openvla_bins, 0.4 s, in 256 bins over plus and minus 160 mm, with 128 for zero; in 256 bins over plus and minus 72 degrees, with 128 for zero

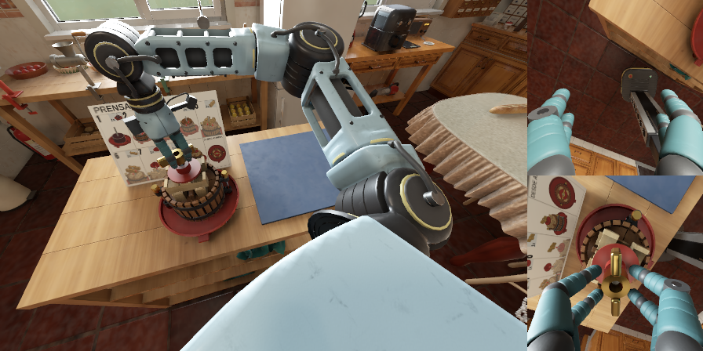R -220 -52 443, -1 62 79, 65 60 -46, 34, tips 19 -24 131, 19 25 131, -19 25 131, -19 -24 131. L -412 218 132, 0 61 79, 72 -55 43, 112, tips 19 66 131, 19 -66 131, -19 -66 131, -19 66 131. Base. Head -44 52. Camera 583, 0 -61 -79

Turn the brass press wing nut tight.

123 113 116 121 121 133 28 128 138 128 128 117 128 128 118 128 128 139 128 128 128 128 128 128 128 255 128 128 128 128 128 128 128 128 128 128 128 128 128 128 128 128 128
